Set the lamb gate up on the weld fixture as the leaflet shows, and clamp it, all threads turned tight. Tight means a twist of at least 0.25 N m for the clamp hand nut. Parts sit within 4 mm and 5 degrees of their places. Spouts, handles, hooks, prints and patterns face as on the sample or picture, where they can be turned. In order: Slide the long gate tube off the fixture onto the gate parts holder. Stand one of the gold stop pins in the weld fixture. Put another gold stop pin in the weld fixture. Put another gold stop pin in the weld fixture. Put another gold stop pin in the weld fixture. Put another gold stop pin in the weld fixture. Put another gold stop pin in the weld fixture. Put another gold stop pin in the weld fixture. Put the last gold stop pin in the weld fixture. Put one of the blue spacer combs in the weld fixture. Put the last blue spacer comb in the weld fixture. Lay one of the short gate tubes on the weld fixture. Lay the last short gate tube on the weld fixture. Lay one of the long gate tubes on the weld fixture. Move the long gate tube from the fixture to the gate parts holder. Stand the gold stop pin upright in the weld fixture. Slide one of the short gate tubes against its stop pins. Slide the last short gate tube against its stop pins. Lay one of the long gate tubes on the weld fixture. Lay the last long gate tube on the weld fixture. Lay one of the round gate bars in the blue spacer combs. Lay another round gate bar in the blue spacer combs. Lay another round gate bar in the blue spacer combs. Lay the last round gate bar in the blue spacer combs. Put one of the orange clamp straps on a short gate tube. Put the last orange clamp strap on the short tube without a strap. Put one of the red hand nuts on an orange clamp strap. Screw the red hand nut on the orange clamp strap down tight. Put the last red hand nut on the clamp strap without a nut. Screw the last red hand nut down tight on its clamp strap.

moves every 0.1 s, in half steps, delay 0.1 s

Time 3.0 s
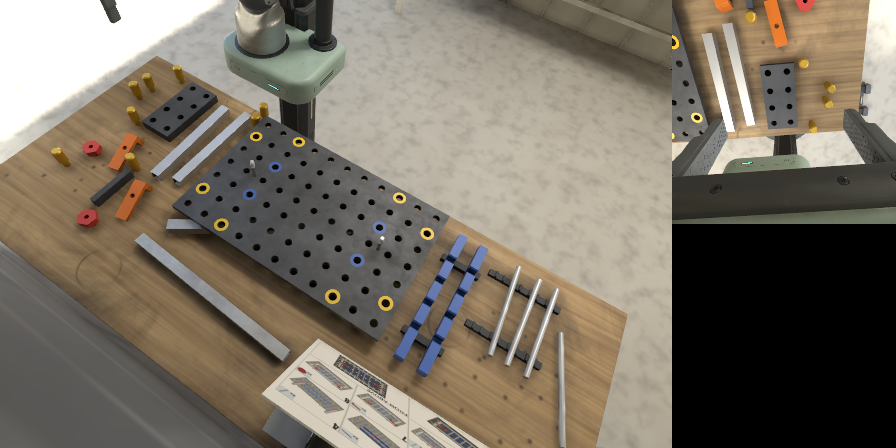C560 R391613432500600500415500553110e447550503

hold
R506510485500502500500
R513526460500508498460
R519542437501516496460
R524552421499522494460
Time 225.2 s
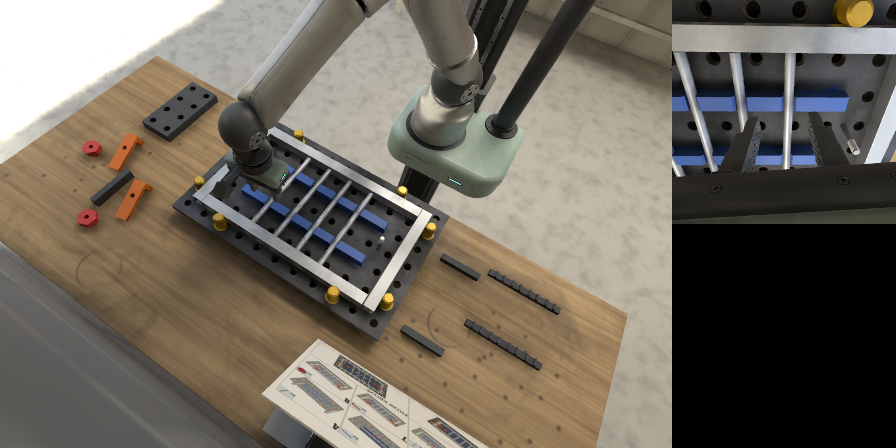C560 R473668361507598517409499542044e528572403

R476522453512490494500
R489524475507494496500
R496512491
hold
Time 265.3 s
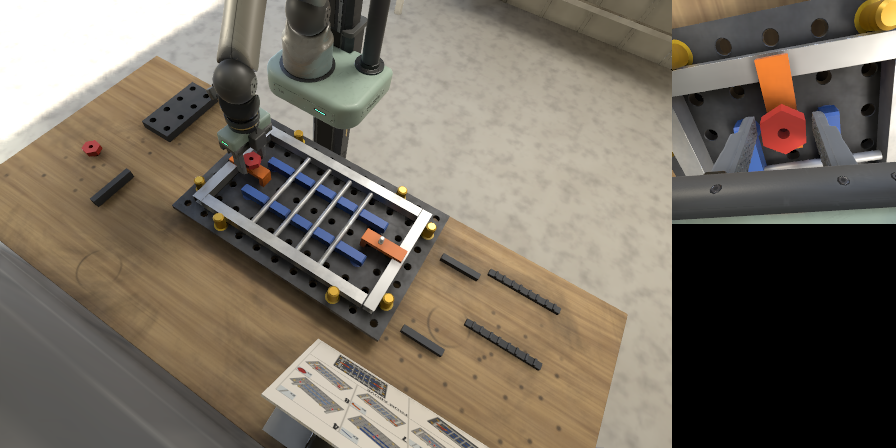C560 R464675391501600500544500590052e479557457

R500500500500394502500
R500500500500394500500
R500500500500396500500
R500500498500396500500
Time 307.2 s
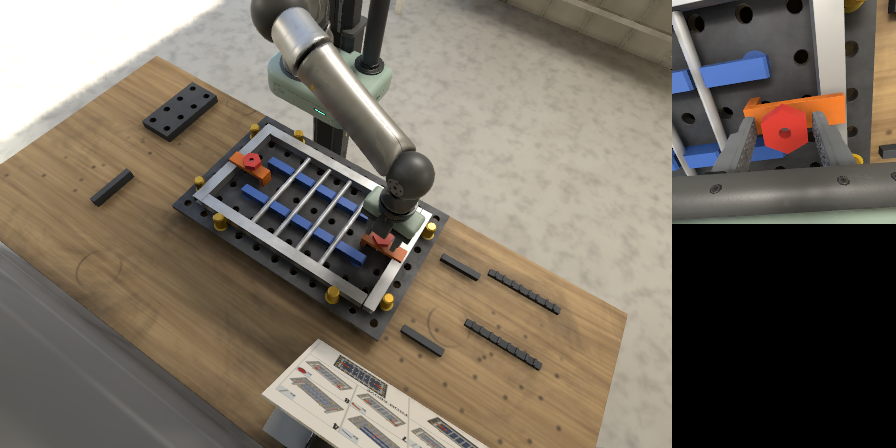C560 R537676344498600502582503443052e483596411

R500500500
R500502500500500500460
R500500500500500500460
R500500500500500500460
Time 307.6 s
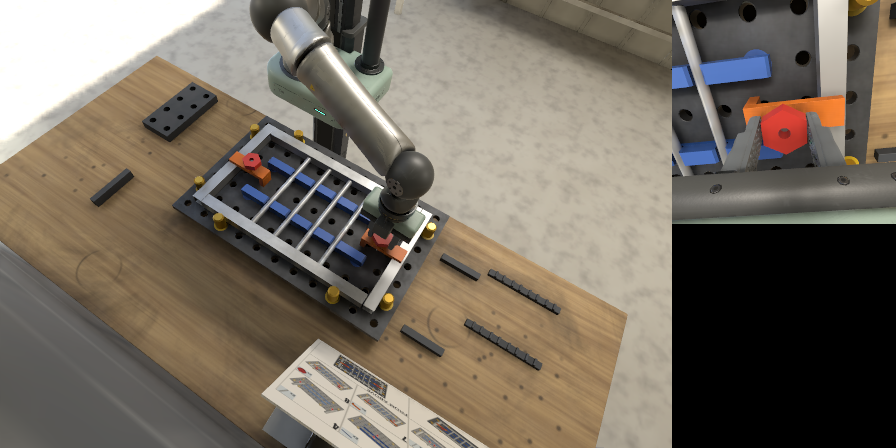C560 R537676344498600502582502444037e483596411

hold
R500500502500524502500
R500500502500568502500
R500500502498596501500
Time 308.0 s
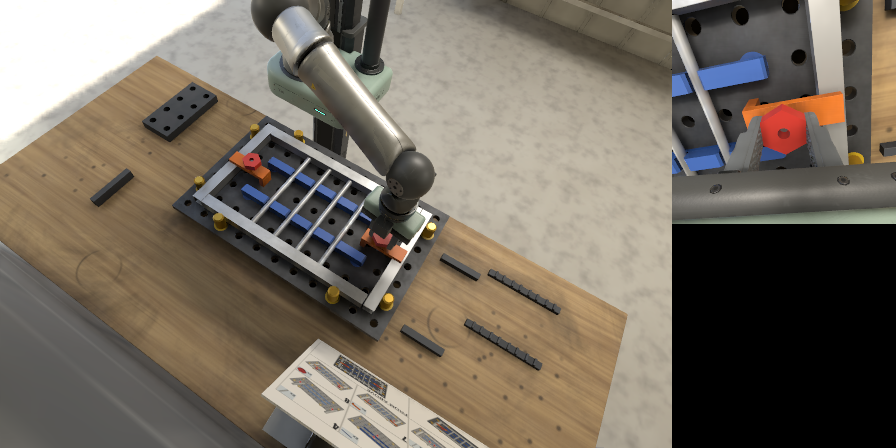C560 R537676344498600502567502426037e484594412

R500500502498604501500
R500500502497606503500
R500500502499606504500e522486509
R500500502499606504500
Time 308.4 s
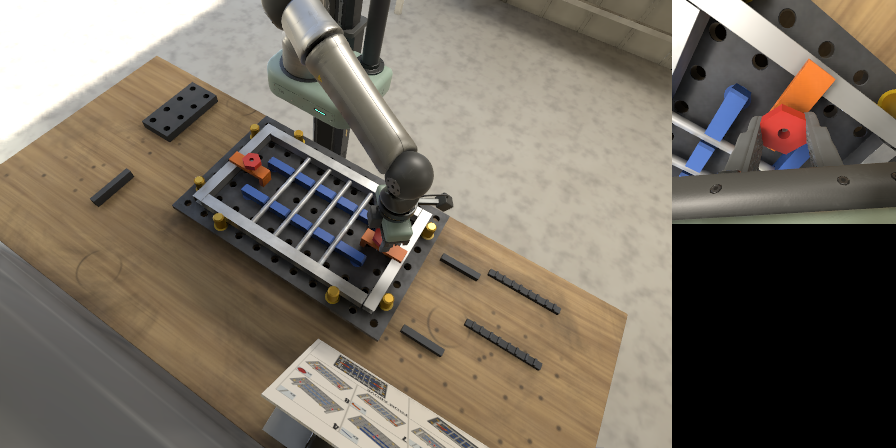C560 R537676344499600502494502400037e489590414

R498500501497606503500
R500500502499606504500
R500500502499608504500
R500500502497606505500
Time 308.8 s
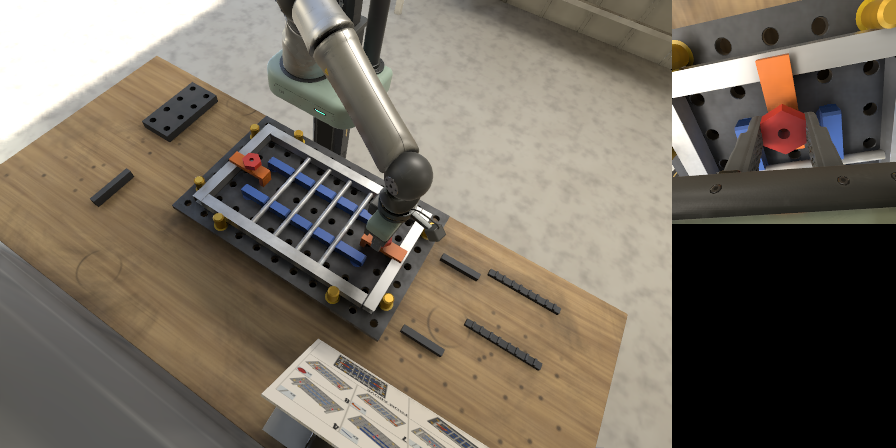C560 R537676344500600502423501436037e494587416

R500500502499606506500
R500500502499606506500e524490510
R500500502497606505500
R500500502499606506500
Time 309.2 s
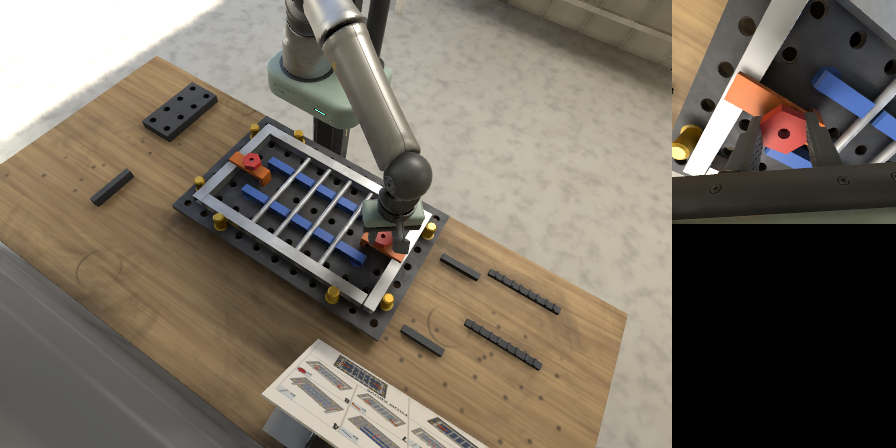C560 R537676344500600502401500511037e499585418

R500500502499606506500
R500500502499606506500
R500500502499606506500
R500500502501606506500
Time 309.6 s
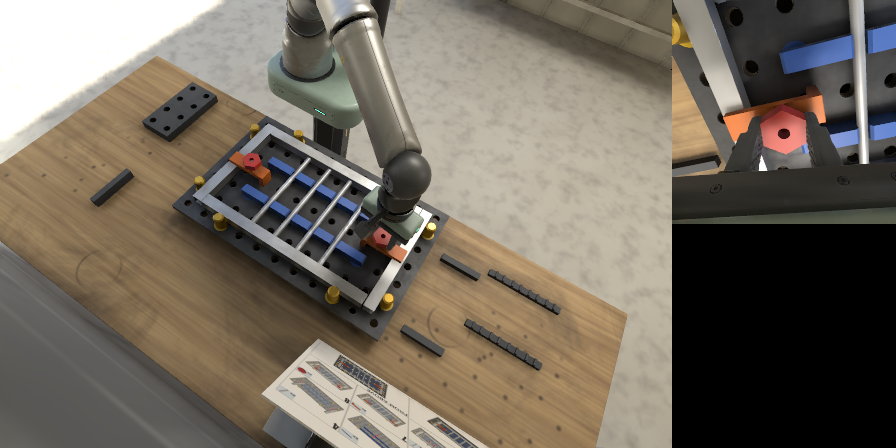C560 R537676344500600501439499579037e505583421

R500500502501604506500
R500500502501604506500
R500500502501606506500
R500500502501606506500
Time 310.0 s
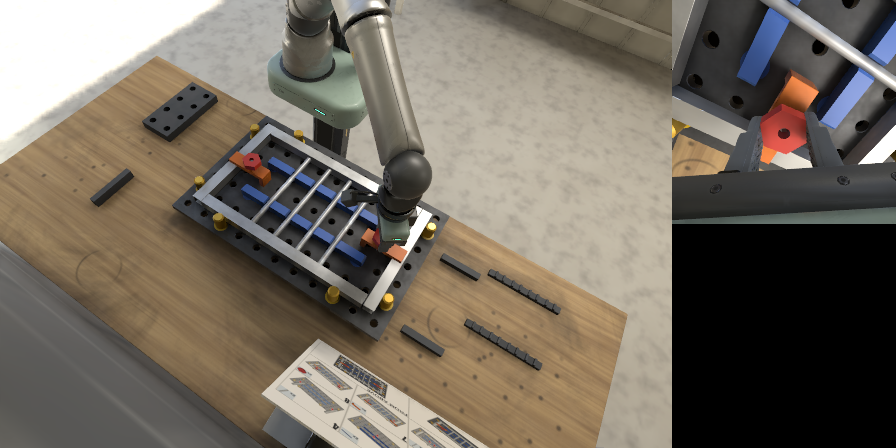C560 R537676344500600501515499599037e511582423

R500500502499604504500e525502506
R500500502499604504500
R500500502499604504500
R500500502499582504500
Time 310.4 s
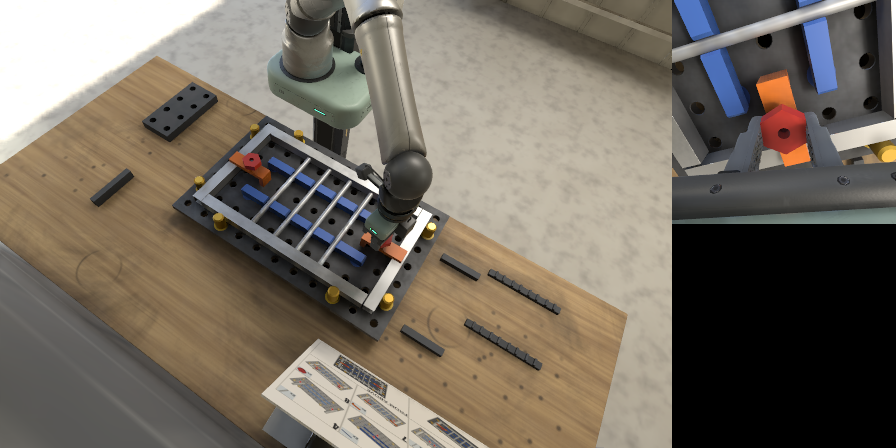C560 R537676344500600501582499558037e516583424

R500500502501538504500
hold
R500500502501500504500
hold
hold
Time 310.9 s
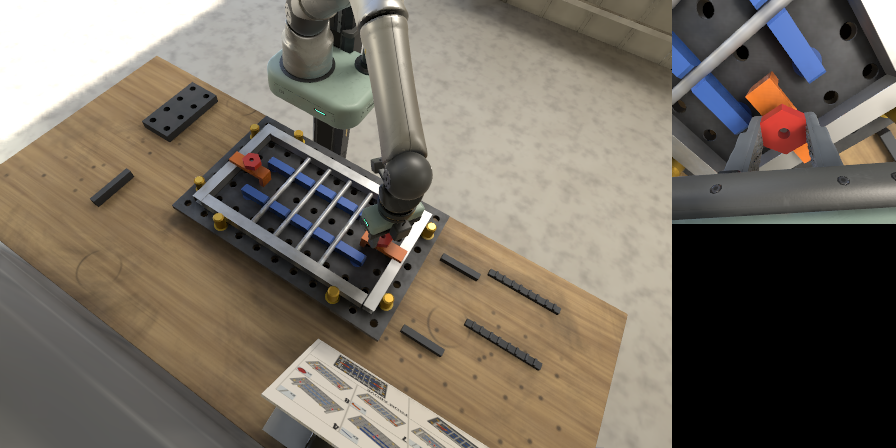C560 R537676344499600502590500543037e518583424

R500500502499500504515
hold
hold
hold
R500500500502476500500
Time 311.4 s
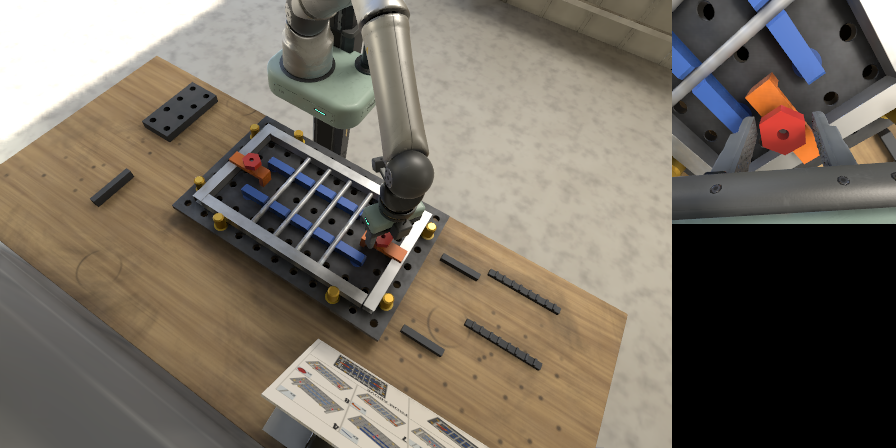C560 R537676344498600501590501543052e518583425

R500500500502432499500
R499500498502404499500
R498498500502396499500
R500500500502396499500
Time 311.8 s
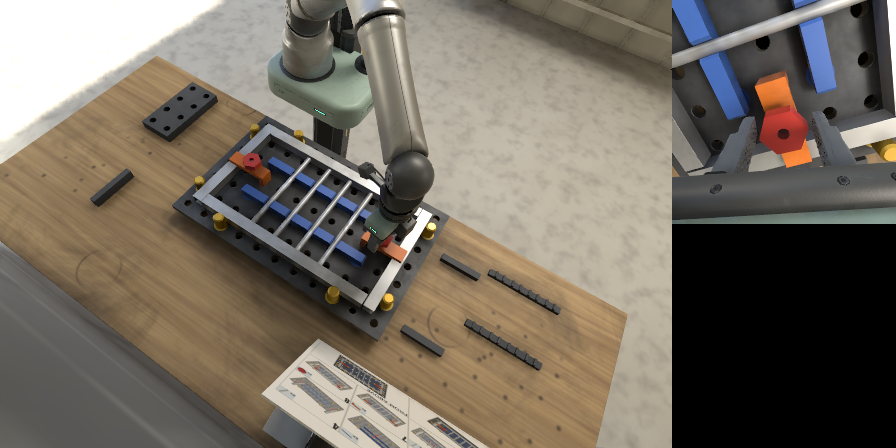C560 R537676344498600502556500583052e514583423

R500500500502396499500
R500500500502396499500
R500500500500394498500
R500500500502394499500
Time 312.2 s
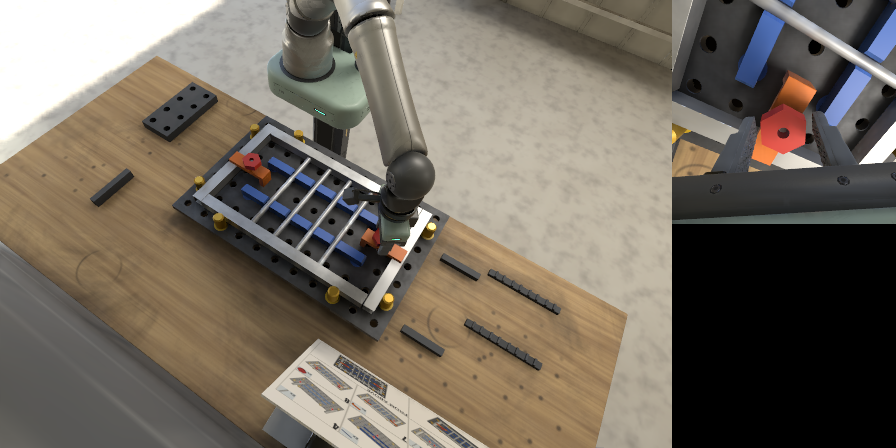C560 R537676344498600502479498598052e509583422

R500500500502396499500
R500502500502396499500
R500500500502396499500
R500500500502394499500
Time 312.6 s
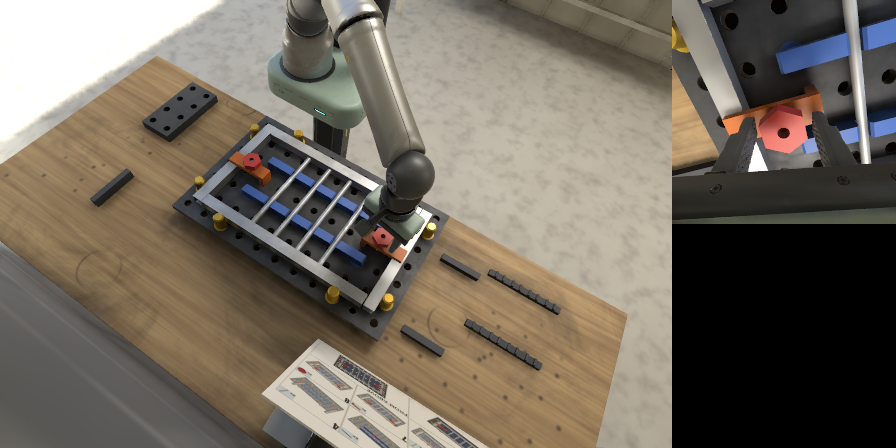C560 R537676344498600501415497552052e503584420

R498500500502394499500
R500500500502396499500
R500500500502396499500
R500500500502396499500
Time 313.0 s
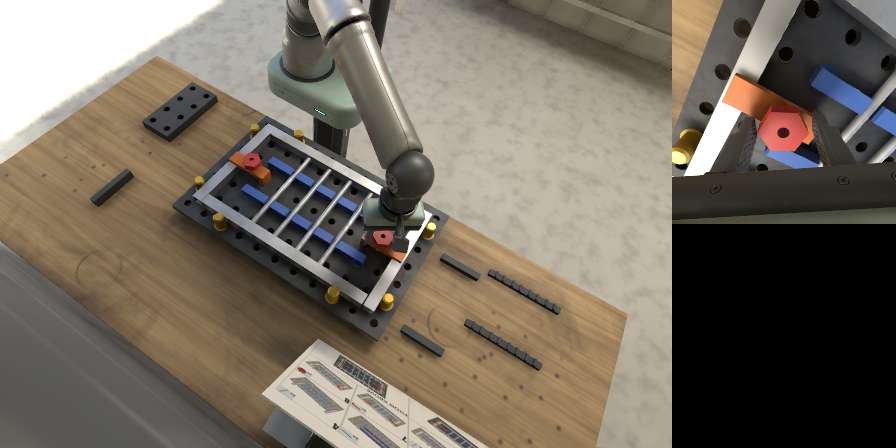C560 R537676344498600501403498475052e498586418

R500500500502396499500
R500500500502394499500e470516487
R500500500502394499500
R500500500502396499500
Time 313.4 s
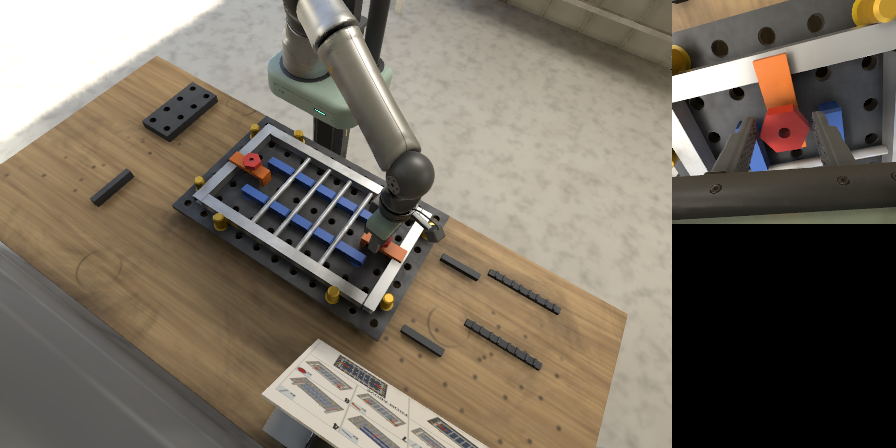C560 R537676344498600502451501413052e492589415

R500502500502396499500
R500500500502394499500
R500500500502394499500
R500500500502396499500
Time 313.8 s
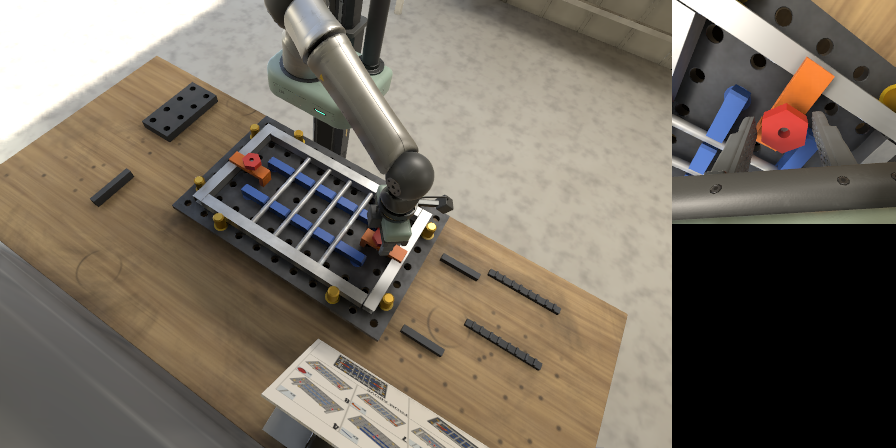C560 R537676344498600502530503405052e487592413

R500500500500396498500
R500500500500420498500e479516491
R500500500500462500500
hold
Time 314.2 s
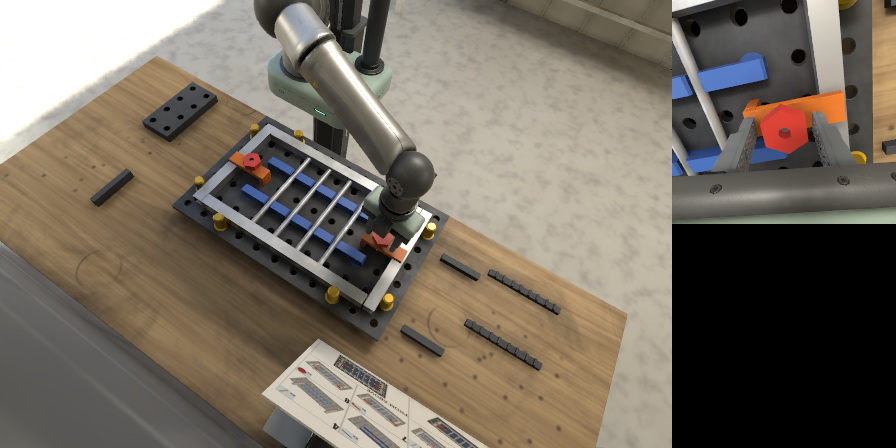C560 R537676344498600502582502442052e483595412

hold
R500500500500500500460
R500500500500500500460
R500500500500500500460
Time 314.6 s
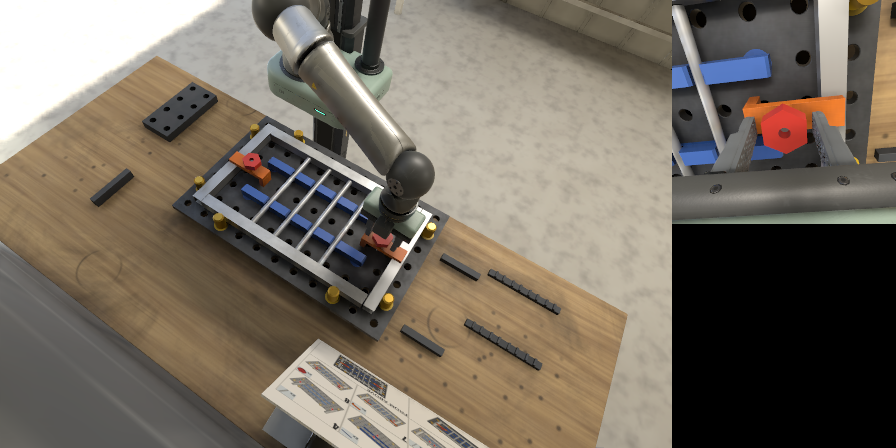C560 R537676344498600501583503444037e484595412

R500500502500500500490
R500500502500526500490
R500500502500568500490
R500500502500596502500
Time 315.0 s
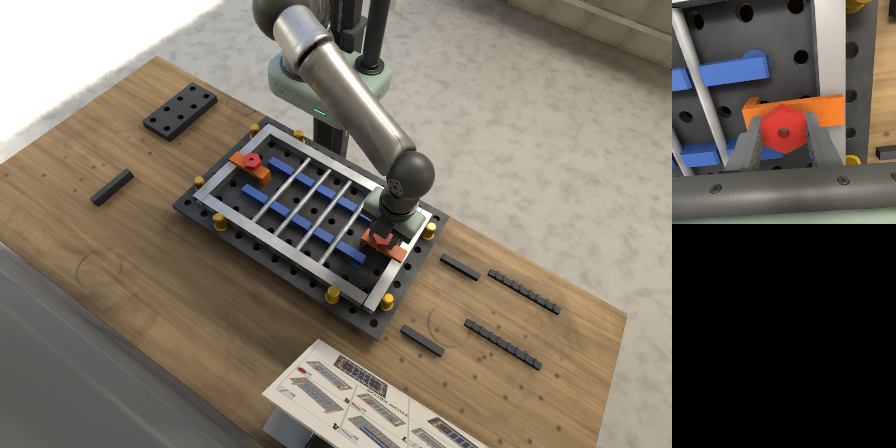C560 R537676344498600501573502432037e485594412

R500500502498606501500
R500500502498606501500
R500500502497606503500
R500500502497606503500e521486509
